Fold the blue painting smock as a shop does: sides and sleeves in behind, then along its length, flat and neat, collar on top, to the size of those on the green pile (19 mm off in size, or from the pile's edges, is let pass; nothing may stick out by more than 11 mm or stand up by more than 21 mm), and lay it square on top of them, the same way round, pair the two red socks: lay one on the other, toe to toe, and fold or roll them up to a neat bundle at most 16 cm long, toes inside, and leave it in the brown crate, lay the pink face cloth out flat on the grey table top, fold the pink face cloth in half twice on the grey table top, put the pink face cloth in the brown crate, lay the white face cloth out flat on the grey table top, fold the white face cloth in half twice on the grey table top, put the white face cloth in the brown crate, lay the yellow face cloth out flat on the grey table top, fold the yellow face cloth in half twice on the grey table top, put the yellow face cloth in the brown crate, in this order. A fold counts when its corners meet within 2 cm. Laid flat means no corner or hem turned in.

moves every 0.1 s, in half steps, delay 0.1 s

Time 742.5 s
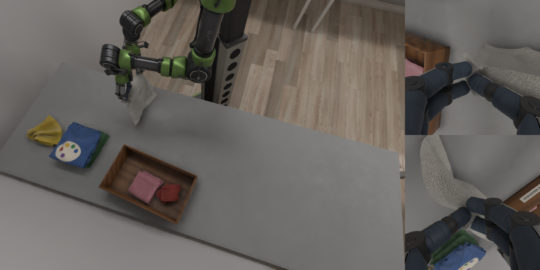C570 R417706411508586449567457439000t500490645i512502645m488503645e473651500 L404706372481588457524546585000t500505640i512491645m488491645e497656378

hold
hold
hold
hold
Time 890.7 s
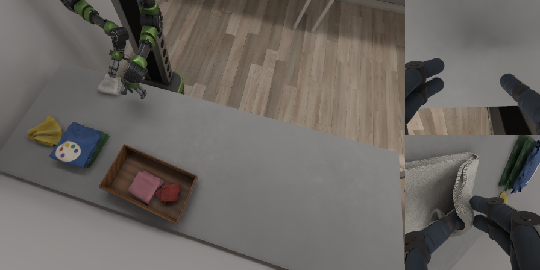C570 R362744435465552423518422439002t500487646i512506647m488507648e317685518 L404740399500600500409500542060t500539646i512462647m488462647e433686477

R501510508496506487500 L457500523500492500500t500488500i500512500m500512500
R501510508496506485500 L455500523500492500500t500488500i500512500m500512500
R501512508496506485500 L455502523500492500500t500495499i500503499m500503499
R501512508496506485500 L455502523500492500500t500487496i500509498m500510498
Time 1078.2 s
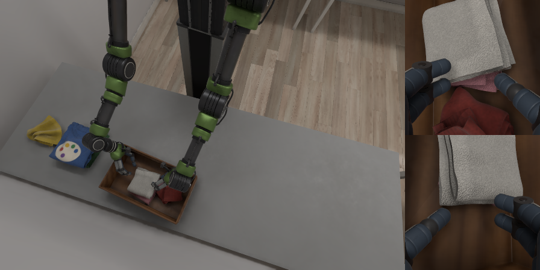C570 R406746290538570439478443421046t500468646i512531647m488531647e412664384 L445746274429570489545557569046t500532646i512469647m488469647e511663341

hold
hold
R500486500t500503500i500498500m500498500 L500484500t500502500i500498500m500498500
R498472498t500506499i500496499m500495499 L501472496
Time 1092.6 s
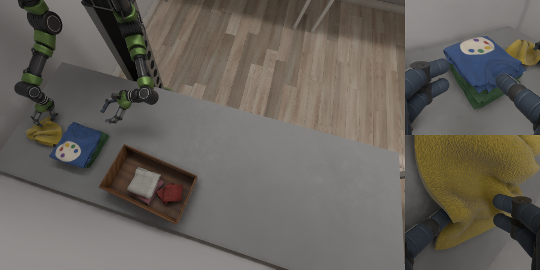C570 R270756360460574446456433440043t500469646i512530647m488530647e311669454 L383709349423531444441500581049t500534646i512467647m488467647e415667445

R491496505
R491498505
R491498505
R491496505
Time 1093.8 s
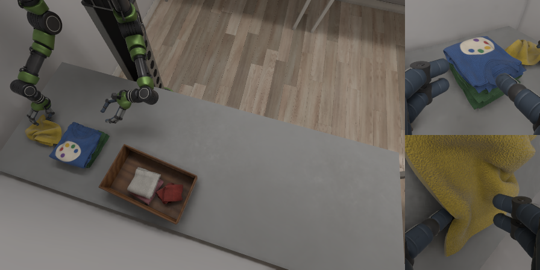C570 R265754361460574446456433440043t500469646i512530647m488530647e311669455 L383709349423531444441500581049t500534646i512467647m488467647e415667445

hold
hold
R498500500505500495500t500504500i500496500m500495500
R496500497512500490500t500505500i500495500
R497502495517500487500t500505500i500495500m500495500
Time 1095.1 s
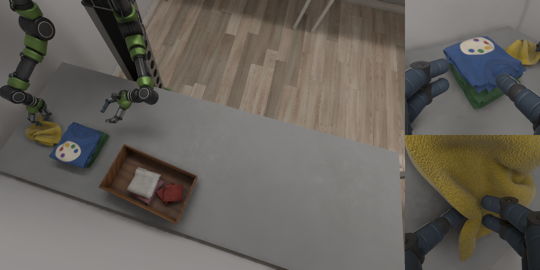C570 R265756361470586460449450430016t500483646i512516647m488516647e306667444 L383709349423531444441500581049t500534646i512467647m488467647e415667445

R502500502t500505500i500495500m500495500
Rt500505500i500495500m500494500
R504502503t500505500i500495500m500494500
Rt500505500i500495500m500494500
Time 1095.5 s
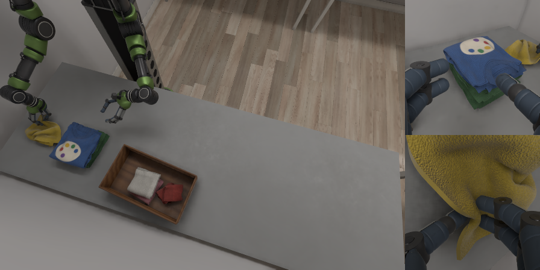C570 R265756361470586460449450430006t500488646i512511647m488511647e306667444 L383709349423531444441500581049t500534646i512467647m488467647e415667445

R501500504t500506500i500495500m500494500
R501500504t500506499i500494499m500493499
Rt500503499i500494500m500492499
Ri500493499m500491498
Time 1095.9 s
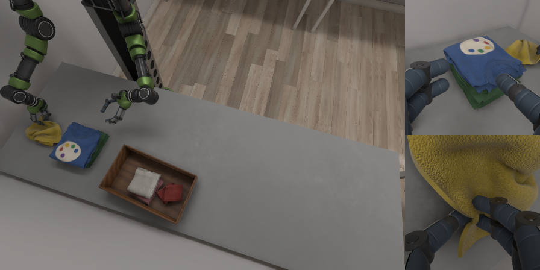C570 R265757361470586460449450430002t500489647i512508648m488508648e306667445 L383709349423531444441500581049t500534646i512467647m488467647e415667445

Ri500493499m500496498
Rt500508497i500495498m500493497
Rt500515494i500491496m500489495
Rt500520491i500487493m500484493
Rt500521490i500486493m500483492
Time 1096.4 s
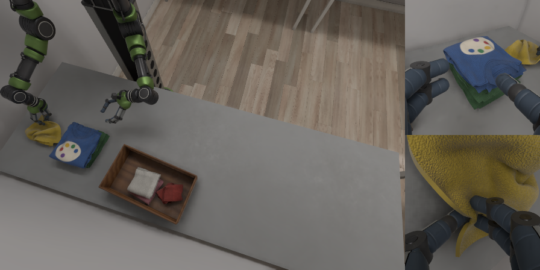C570 R265757361470586460449450430000t500489647i512506648m488507648e306667445 L383709349423531444441500581049t500534646i512467647m488467647e415667445

hold
hold
R501490504
R503482507
R502476511
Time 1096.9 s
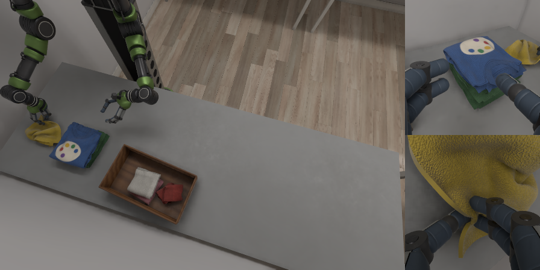C570 R265756361470586460449450430000t500489647i512505647m488507648e306667445 L383709349423531444441500581049t500534646i512467647m488467647e415667445

R504474511
R504474511
R503474509
R503476509
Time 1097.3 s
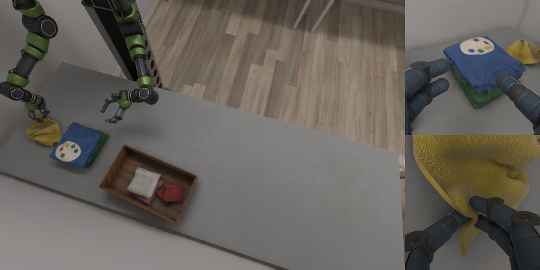C570 R266751363470586460449450430000t500489647i512505647m488507648e307668448 L383709349423531444441500581049t500534646i512467647m488467647e415667445

R503478509
R503484507
R501490504
hold
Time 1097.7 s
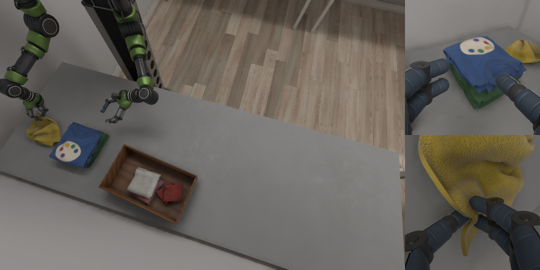C570 R266748364470586460449450430000t500489647i512505647m488507648e308668450 L383709349423531444441500581049t500534646i512467647m488467647e415667445

hold
hold
R505482505496498501500
R510464510491494505500
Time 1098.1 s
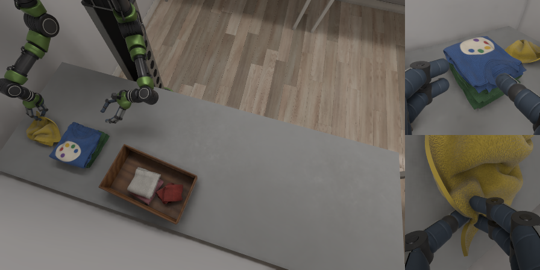C570 R266748364470586459449450430000t500489647i512505647m488507648e308668450 L383709349423531444441500581049t500534646i512467647m488467647e415667445

R514452513488492508500
R516450513488490508500
R516450513488492508500
R514448513486490510500
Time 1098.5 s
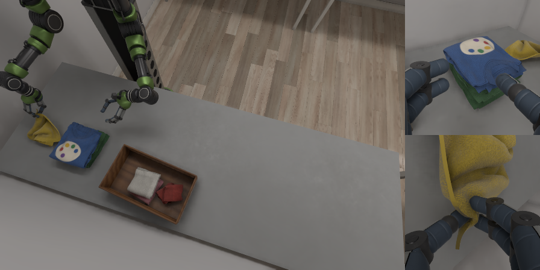C570 R269738366469582452455442432000t500489647i512505647m488507648e313669459 L384709349423531444441500581049t500534646i512467647m488467647e415667445

R516442513484490509500
R520438516482488511500t500520490
R522434516480486511500
R523432518478486510500
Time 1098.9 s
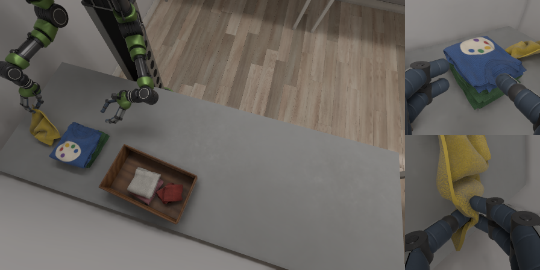C570 R272728368468574441464433435000t500490647i512505647m488507648e317668469 L383709348423531444441500581049t500534646i512467647m488467647e415667445

R522430516478486510500
R524432516478486510500
R522432516478486512500
R522432516478486510500
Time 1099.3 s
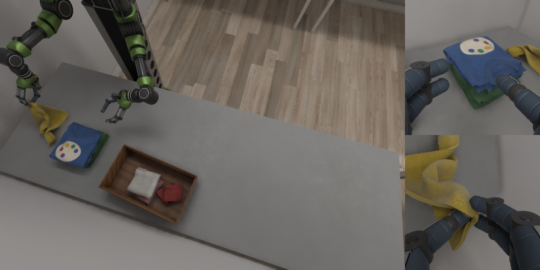C570 R275717370469565430473424441000t500490646i512505647m488507648e320667477 L383709349423531444441500581049t500534646i512467647m488467647e415667445

R524436516478488508500
R526438517481488507500
R527442519481488507500
R527442519481488507500
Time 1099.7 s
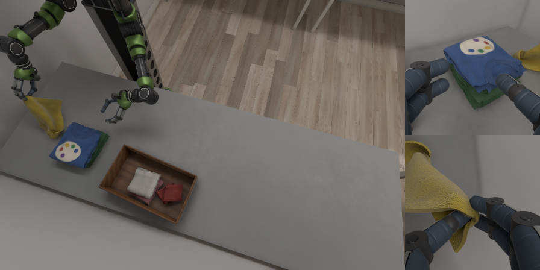C570 R280704373472553420482415450000t500490646i512505647m488507648e325663489 L383709349423531444441500581049t500534646i512467647m488467647e415667445

R528444517481490507500
R528444517481490507500
R528444517481488505500
R528442517481488505500
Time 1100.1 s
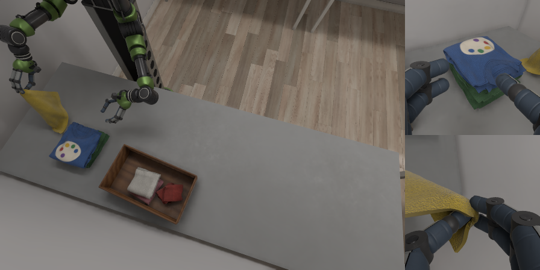C570 R285695376475543413488410459000t500490646i512505647m488507648e327660496 L384709349423531444441500581049t500534646i512467647m488467647e415667445

R528442517481488505500
R526446517483490505500
R516464511487492504500
R509482506
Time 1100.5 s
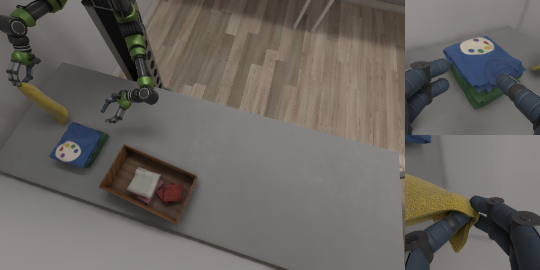C570 R289684378480533408493406468000t500490646i512505647m488507648e330656504 L384709349423531444441500581049t500534646i512467647m488467647e415667445

hold
hold
hold
hold
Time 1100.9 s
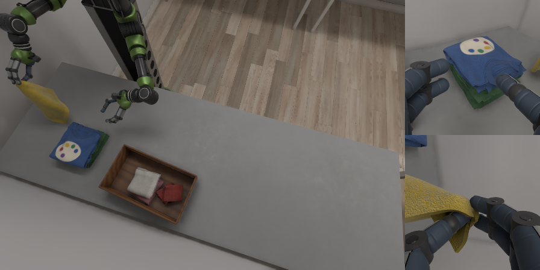C570 R290683379481531407494405470000t500490646i512505647m488507648e331655505 L384709349423531444441500581049t500534646i512467647m488467647e415667445

hold
R500494502 L500494502
R500480502e500482502 L500482500e500482500
R500464502e500464502 L500464500e500464500
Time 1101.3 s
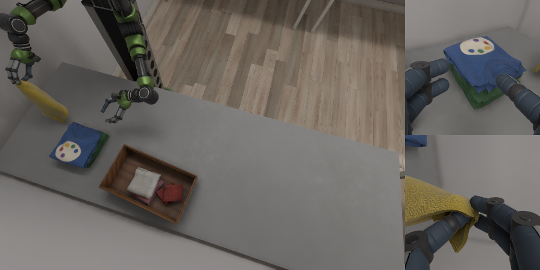C570 R290683379481531407494405470000t500490646i512505647m488507648e331655505 L383709349423531444441500581049t500534646i512467647m488467647e415667445

R500456500e498450502 L500454500e500452498
R500460500e498454502 L500458502e500454500
R500472500e498470500 L500472502e500470500
hold
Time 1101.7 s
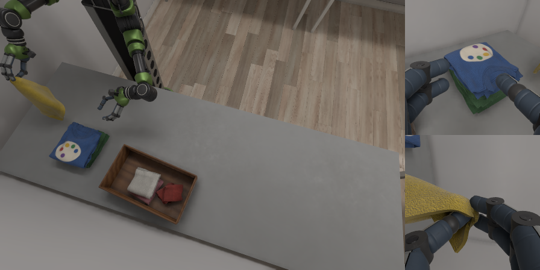C570 R290675379481531407494405470000t500490646i512505647m488507648e331647505 L383701349423531444441500581049t500534646i512467647m488467647e415659445

R500494502
hold
hold
hold
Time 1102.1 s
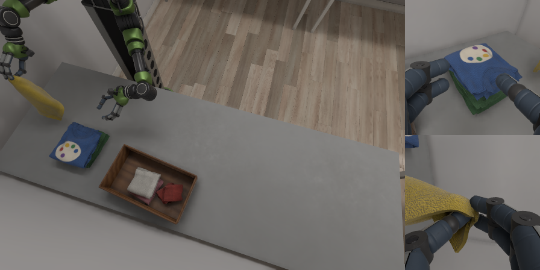C570 R290674379482531407494405470000t500490646i512505647m488507648e331646505 L383700349423531444441500581049t500534646i512467647m488467647e415659445

B499500500
B493500500
B481500499
B467500498
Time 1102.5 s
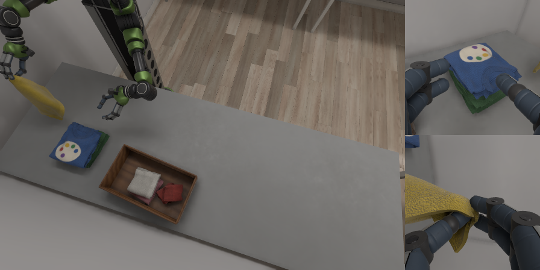C570 R290675380481531407494405469000t500490646i512505647m488507648e331646506 L384701350423531444441499581049t500534646i512467647m488467647e415659446

B455500498
B446500498
B442500498
B442500498
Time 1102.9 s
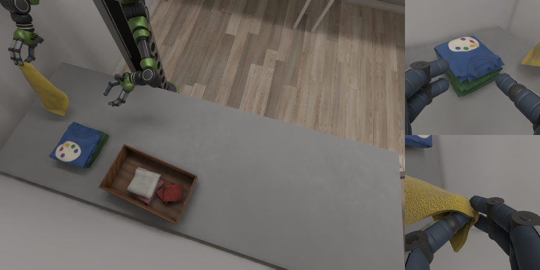C570 R297674405481531407494405470000t500490646i512505647m488507648e339646531 L390700374423531445442500581049t500534646i512467647m488467647e422659471

B446501498
B453501498
L499502492 B462500498
B474500499
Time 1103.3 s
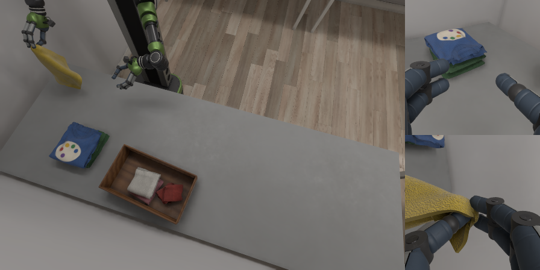C570 R302674424480531407493405470000t500490646i512505647m488507648e343646547 L395700393422531445442500582049t500534646i512467647m488467647e427659486

B488500500
hold
hold
hold
